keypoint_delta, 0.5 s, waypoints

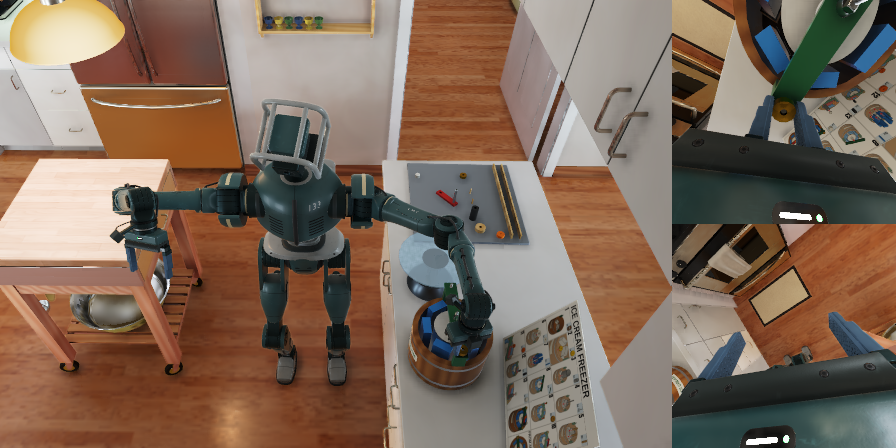R -517 1135 887, -1 91 -42, -93 15 34, 110. L 344 1275 720, 0 100 0, 97 0 25, 27. Base. Camera 1507, 0 73 68, 100 0 0

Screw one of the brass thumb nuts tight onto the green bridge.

R500500500 L500503500511499503488499497 B500500500
